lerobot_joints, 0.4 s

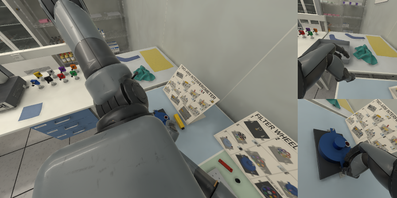R joints 48 -1 -104 82 7 -58 80, 307 254 58, 0 -1 -100, 71 70 -1, 23, tips 17 26 123, 25 66 124, 6 66 124, -14 42 57. L joints 36 127 -123 122 -24 -48 -134, 217 646 225, 61 22 -76, 34 -94 -1, 37, tips 17 -9 124, 27 -83 125, 6 -44 75, -13 -40 66. Torso joints 873. Base. Head 66 53. Camera 80 69 760, 25 55 -79, 91 -41 0
{"right_j1.pos": 47.8, "right_j2.pos": -1.2, "right_j3.pos": -103.7, "right_j4.pos": 81.8, "right_j5.pos": 6.8, "right_j6.pos": -58.4, "right_j7.pos": 80.4, "right_grip.pos": 24, "right_thumb_x.pos": 16.8, "right_thumb_y.pos": 26.2, "right_thumb_z.pos": 122.9, "right_index_x.pos": 25.3, "right_index_y.pos": 66.1, "right_index_z.pos": 124.4, "right_middle_x.pos": 5.6, "right_middle_y.pos": 65.8, "right_middle_z.pos": 124.0, "right_ring_x.pos": -13.5, "right_ring_y.pos": 42.4, "right_ring_z.pos": 56.8, "left_j1.pos": 36.1, "left_j2.pos": 127.2, "left_j3.pos": -122.9, "left_j4.pos": 122.1, "left_j5.pos": -24.5, "left_j6.pos": -48.4, "left_j7.pos": -134.0, "left_grip.pos": 39, "left_thumb_x.pos": 17.1, "left_thumb_y.pos": -9.4, "left_thumb_z.pos": 123.5, "left_index_x.pos": 26.8, "left_index_y.pos": -82.7, "left_index_z.pos": 124.8, "left_middle_x.pos": 5.6, "left_middle_y.pos": -44.0, "left_middle_z.pos": 74.9, "left_ring_x.pos": -13.1, "left_ring_y.pos": -40.2, "left_ring_z.pos": 66.3, "t1.pos": 873.0, "forward.pos": 0.0, "left.pos": 0.0, "turn_left.pos": 0.0, "pan.pos": 65.9, "tilt.pos": 52.6}

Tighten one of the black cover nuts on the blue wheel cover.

{"right_j1.pos": 71.3, "right_j2.pos": 0.9, "right_j3.pos": -115.3, "right_j4.pos": 82.6, "right_j5.pos": 35.7, "right_j6.pos": -19.6, "right_j7.pos": 45.0, "right_grip.pos": 26, "right_thumb_x.pos": 16.8, "right_thumb_y.pos": 26.0, "right_thumb_z.pos": 122.8, "right_index_x.pos": 25.2, "right_index_y.pos": 67.0, "right_index_z.pos": 124.4, "right_middle_x.pos": 5.6, "right_middle_y.pos": 67.1, "right_middle_z.pos": 124.0, "right_ring_x.pos": -13.4, "right_ring_y.pos": 40.4, "right_ring_z.pos": 65.2, "left_j1.pos": 36.1, "left_j2.pos": 127.2, "left_j3.pos": -123.0, "left_j4.pos": 122.0, "left_j5.pos": -24.5, "left_j6.pos": -48.3, "left_j7.pos": -134.0, "left_grip.pos": 39, "left_thumb_x.pos": 17.0, "left_thumb_y.pos": -9.6, "left_thumb_z.pos": 123.5, "left_index_x.pos": 27.2, "left_index_y.pos": -83.3, "left_index_z.pos": 124.8, "left_middle_x.pos": 5.6, "left_middle_y.pos": -44.0, "left_middle_z.pos": 75.0, "left_ring_x.pos": -13.4, "left_ring_y.pos": -40.8, "left_ring_z.pos": 65.8, "t1.pos": 872.9, "forward.pos": 0.0, "left.pos": 0.0, "turn_left.pos": 0.0, "pan.pos": 65.9, "tilt.pos": 52.6}
